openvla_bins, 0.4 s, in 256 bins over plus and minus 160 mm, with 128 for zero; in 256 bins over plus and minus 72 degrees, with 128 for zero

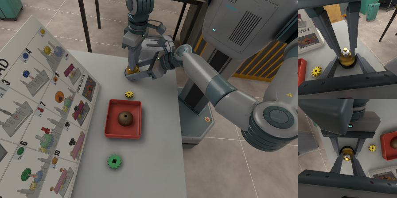R -68 -154 691, -16 56 82, -40 72 -57, 33. L -75 -129 729, -82 11 56, 29 -76 58, 73. Base. Camera 553, 16 -56 -81

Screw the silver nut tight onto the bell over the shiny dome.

128 128 128 141 81 59 65 128 128 128 128 128 128 125 128 128 128
